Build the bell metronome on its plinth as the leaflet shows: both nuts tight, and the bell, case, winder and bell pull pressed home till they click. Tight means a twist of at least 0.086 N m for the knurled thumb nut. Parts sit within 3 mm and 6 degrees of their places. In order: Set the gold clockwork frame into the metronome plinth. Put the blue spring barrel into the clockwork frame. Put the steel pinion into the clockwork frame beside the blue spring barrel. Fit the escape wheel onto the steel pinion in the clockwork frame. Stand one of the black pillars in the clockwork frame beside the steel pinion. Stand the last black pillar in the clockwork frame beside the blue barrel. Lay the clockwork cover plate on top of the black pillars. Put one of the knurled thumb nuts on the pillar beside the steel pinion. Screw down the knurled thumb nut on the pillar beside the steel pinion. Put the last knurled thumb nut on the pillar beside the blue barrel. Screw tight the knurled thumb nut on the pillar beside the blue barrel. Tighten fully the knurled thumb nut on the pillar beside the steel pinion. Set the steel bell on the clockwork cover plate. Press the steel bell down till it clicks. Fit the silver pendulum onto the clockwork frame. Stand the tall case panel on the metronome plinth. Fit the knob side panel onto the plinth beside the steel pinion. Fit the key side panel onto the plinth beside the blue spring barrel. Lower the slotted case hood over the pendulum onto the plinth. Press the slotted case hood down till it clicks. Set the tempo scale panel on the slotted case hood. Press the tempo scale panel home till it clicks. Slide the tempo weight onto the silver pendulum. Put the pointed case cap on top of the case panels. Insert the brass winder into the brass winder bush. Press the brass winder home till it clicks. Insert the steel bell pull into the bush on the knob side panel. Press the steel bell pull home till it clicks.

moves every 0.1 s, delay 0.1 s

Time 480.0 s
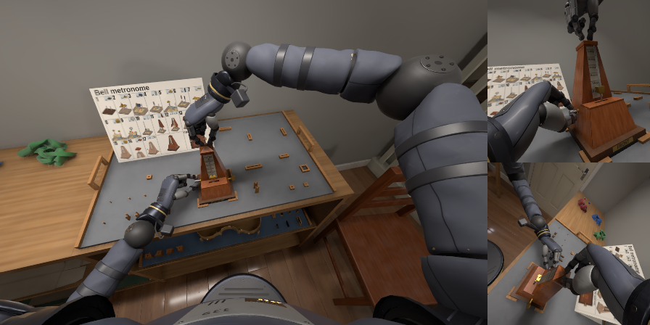C550 R475579342500600500403500477002t515535624i516559625m506543574r490540566l478539560e570529320 L459623338557553563512571430001t515465624i517443626m506455563r490457556l478458551e403614218 E500550

hold
Lt501495498i500505498
Lt500501500i500501500
Lt500501500i500498500
Lt500502500i500497500
Lt500503500i500496500
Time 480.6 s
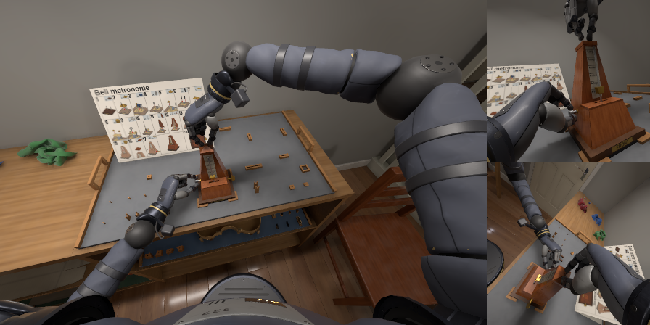C550 R475579342500600500403500477002t515535624i516559625m506543574r490540566l478539560e570529320 L459623338557552563512571430004t515467624i516441626m506455563r490457556l478458551e403614218 E500550

Lt500508500i499492500m500500502r500501502l500501501
L500500500t500506500m500503504r500502504l501502505
Lt500503500m500500505r500501503l500502503
Lm500502506r500501506l501502506
Lm500500507
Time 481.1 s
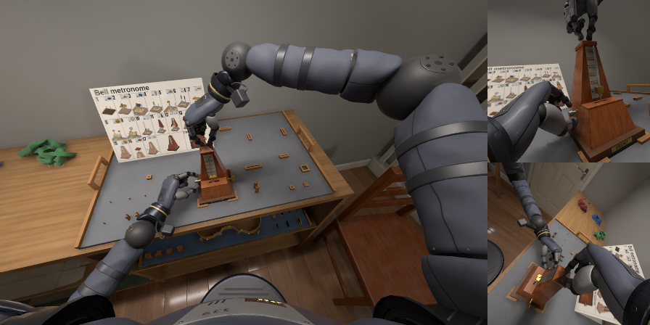C550 R475579342500600500403500477002t515535624i516559625m506543574r490540566l478539560e570529320 L459623338557552563512571430013t515473624i516433626m506457566r490459559l478460554e403614218 E500550

L497498497r500501505l501501504
L491494492m500499504r500500502
R500502500 L485492489r500500502l500500501
R500506500 L479493489l500500501
R500509500 L476495490
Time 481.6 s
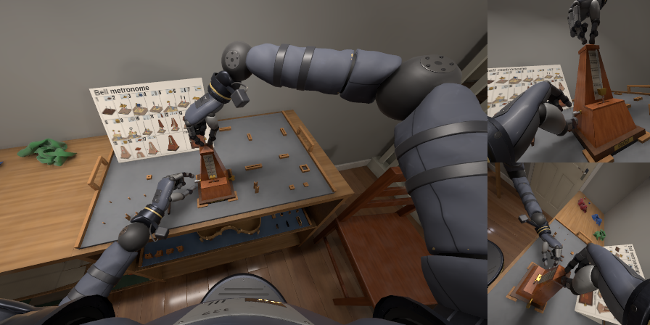C550 R475580343500600500403500477002t515535624i516559625m506543574r490540566l478539560e570530320 L454621335557553563512571430013t515473624i516433626m506457574r490460565l479461559e399610214 E500550

R500510500 L476497491
R501511500 L482499494496500499500t500497500i500504499
Ri500502501 L491501498488499497500t501493499i501508498m500500498r500500498l500499498
R502511500 L499501502480499494500t500498499i500503499m499500500r500501500l500499500
Ri500503501 L504502504476499493500t500501500i499498500m500500501r500500501l500500501e450456538
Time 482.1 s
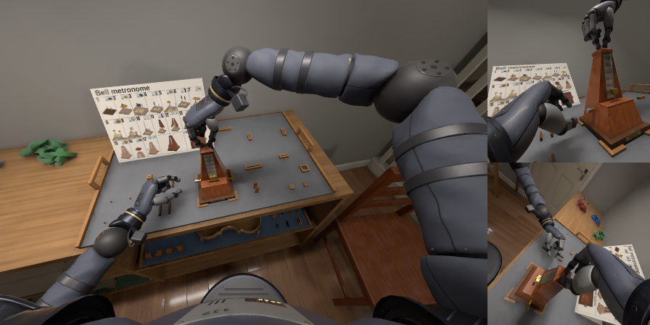C550 R474581343498600500403498477001t515534624i516557625m506543574r490540566l478539560e570531320 L445620332559557557515562423007t515469624i516438625m506457573r490459565l479461559e387599215 E500550

Ri499504501 L508503505474499494500i499496501l500500501e453452548
Rt501500500 L510504505474499494500e464454553
R502511501 L510505505473499494500
Ri499503501 L509505506473498494500
Rt501501500i500501500 L508503505478498495500
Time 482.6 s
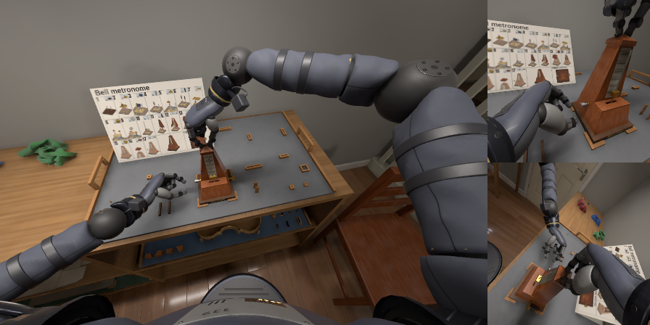C550 R474581343498600500403499477003t514534624i516560625m506544574r490540566l478539560e570531320 L450622332566569531521522405011t515471624i515435625m506457575r490460566l478461559e371580236 E500550

Rt501506498i501493498m500500499r500500499l501500499 L509502504488500497500
Ri501492498m500500497r500500497l501500497 L508501503495501499500
hold
Rm500500497r500500497 L501500501
Rt501507499m500500498r500501498l500501499
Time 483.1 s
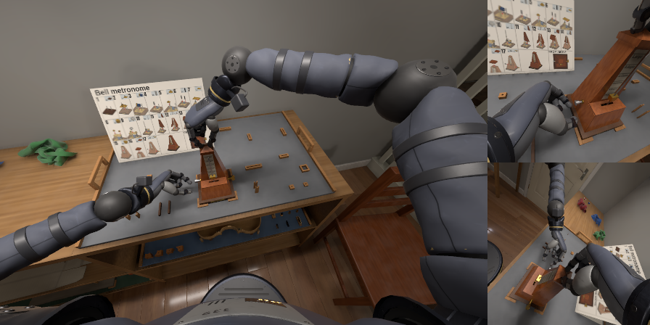C550 R474581343499600500403499477003t515534624i515561626m506544572r490540564l479539557e570530320 L454623333569571516523500403011t515471624i515434625m506457575r490460566l478461559e370577246 E500550

Rm500500498
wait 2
Rl500500499
Rm500500499r500500499
Rm500500498
Rr500500498l500500499 L502501502
Rm500500497r500501498l500501498 L504501502
Rt501506498r500501498 L504501503
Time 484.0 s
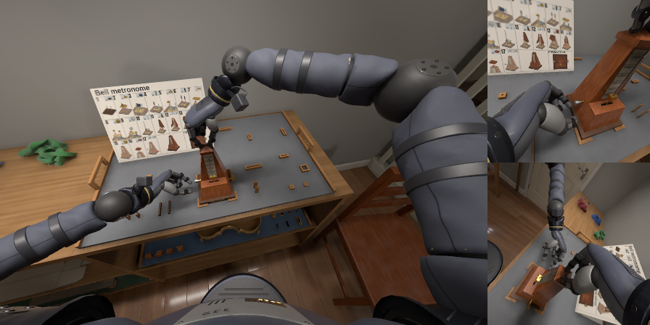C550 R474581343499600500403499477003t514535624i515561626m507544568r490541561l478540555e570530320 L454623333569571516523500403011t515471624i515434625m506457575r490460566l478461559e370577246 E500550

Rt501505499i501493498 L503500502
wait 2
Rt501506498i501492497m500500499
Ri501492498r500500499l501500499
L499501502
L499502503
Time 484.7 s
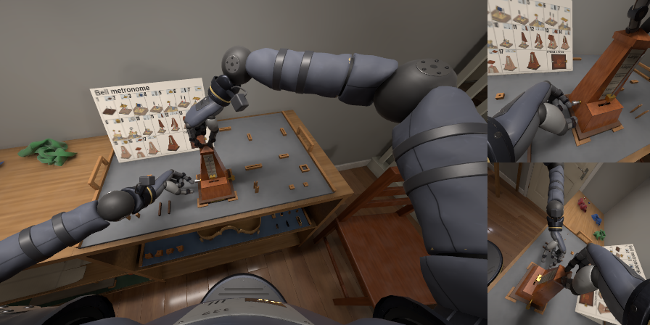C550 R474581343499600500403499477003t515535624i515562626m507544565r490542558l479541553e570530320 L456623334569571516523500403011t515471624i515434625m506457575r490460566l478461559e370579247 E500550

Rm500500502r500500501l500499501 L499502503
Rr500500502l500499502
hold
hold
L503500502
L507500503
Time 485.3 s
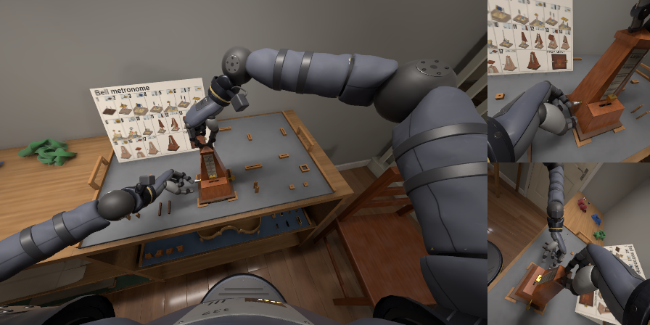C550 R474581343499600500403499477003t515534624i515561626m507544567r490542560l479540555e570530320 L455624334569571516523500403011t515471624i515434625m506457575r490460566l478461559e370579247 E500550

L510500503
L512500503
hold
R503510501 L509500502
L500500499
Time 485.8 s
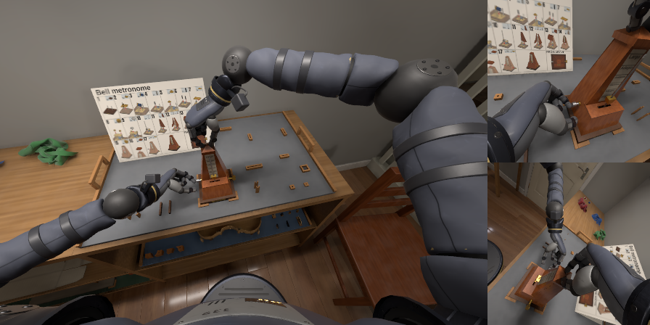C550 R475581343500600501403500477004t515533624i516559625m507544567r490542560l479540555e571530321 L458624335568572517524500403010t515471624i515436625m506457575r490460566l478461559e373582248 E500550

L492500497i500498501
L491501499
L494501500i499500500
R501510501 Li500501500
hold
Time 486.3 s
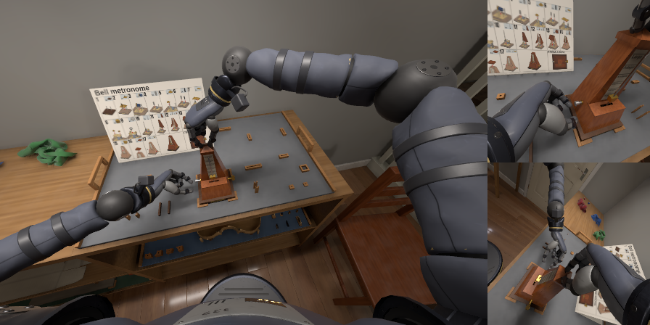C550 R475581343499600500403499477003t514534624i515561626m507544567r490542560l479540555e570531320 L454623334569571516523500403011t515471624i515434626m506457575r490460566l478461559e370578246 E500550

R501508501 L498499501
R501497501 L489492499
R503485501e501488497 L479485495t500504500i500496499
R510479501t500496501i500502500m500500502r500499501l500500501 L474482490500499500500t500513500i500488499
R518481500t500480503i499519502m500499504r499500502l500499502 L475481485t500519500i500482500
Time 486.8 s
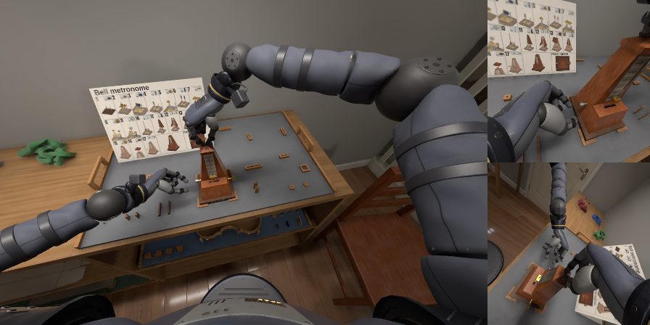C550 R475578342500600500403500477000t515540622i516555624m507544567r490542560l479540555e570528319 L450620332569571516523500403012t515472624i515434626m506457575r490460566l478461559e367569244 E500550

R525486500t500471502i499528501m500499504r499501504l501498503 L479482483
R530490502t500476500i499523500m499499504r500501503l501499503 L481484484500501500500
R534492504m499500504r500500502l500500502e527497492 L479485484i500497500e503451487
R539492504i500505500r500499501e530497490 L482489488
R543490502t500498500r500499501l500500501e533499488 L490494492
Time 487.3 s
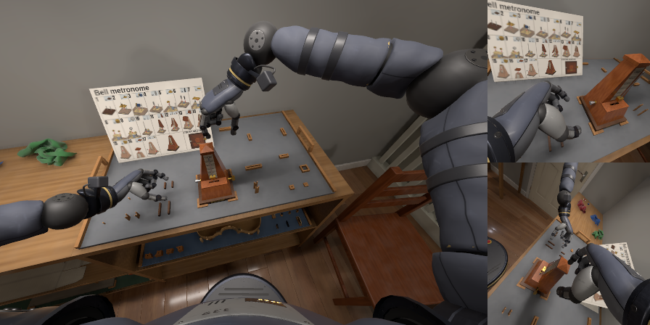C550 R490571344500600500403500477037t515511624i515583625m506543574r490542564l479539558e585526315 L436610323568571517523501403040t515491624i515416625m506457575r490460566l478461559e365534239 E500550

R547490503e534501486
R549491505r500499501e533502485
R543492505e528502486
R533494502r500499501e520501489
R519496500
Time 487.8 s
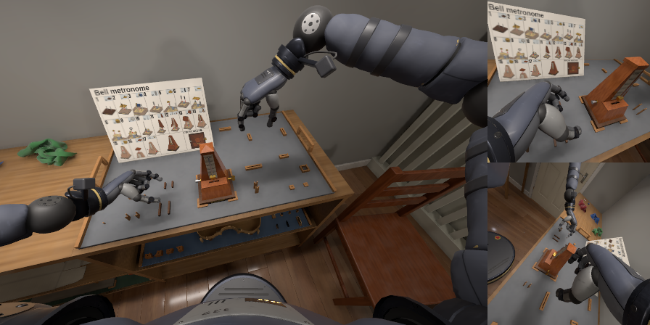C550 R512566346499600500403499477040t515509624i515585626m506543575r490540565l479538559e599526309 L435610322569571517523501403040t515491624i515416625m506456575r490460566l478461559e365533239 E500550

R507498500
hold
hold
hold
hold
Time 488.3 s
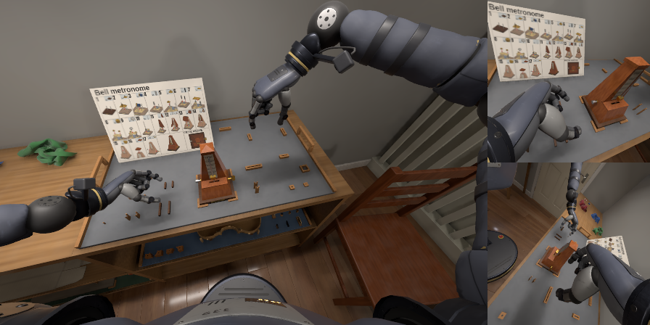C550 R518565346500600500403500477040t515509624i515584626m506543575r490540566l479539559e602526307 L435610323569571517523501403040t515491624i515416625m506456575r490460566l478461559e365533239 E500550

hold
L501500499
L501500499
hold
hold
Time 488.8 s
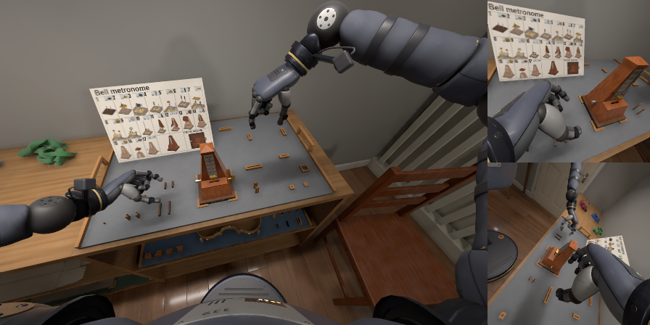C550 R518565346500600500403500477040t515509624i515584626m506543575r490540566l479539559e602526307 L435610322569571517523501403040t515491624i515416625m506456575r490460566l478461559e365534239 E500550

hold
hold
hold
hold
hold
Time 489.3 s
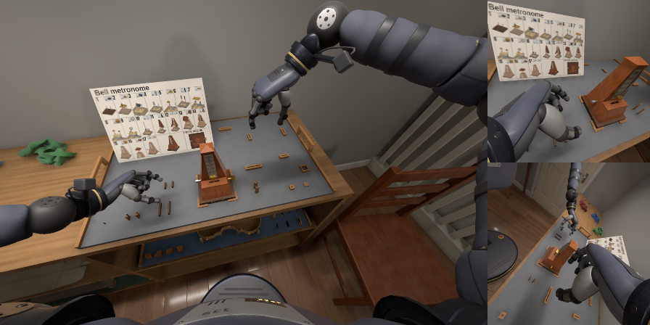C550 R518565346500600500403500477040t515509624i515584626m506543575r490540566l479539559e602526307 L435610322569571517523501403040t515491624i515416625m506456575r490460566l478461559e365533239 E500550

hold
hold
hold
hold
hold
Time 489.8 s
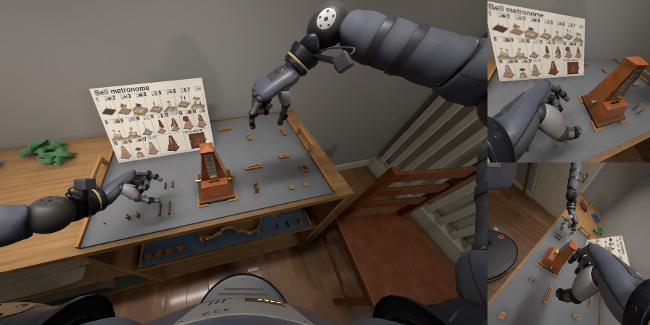C550 R518565346500600500403500477040t515509624i515584626m506543575r490540566l479539559e602526307 L435610322569571517523501403040t515491624i515416625m506456575r490460566l478461559e365533239 E500550

done
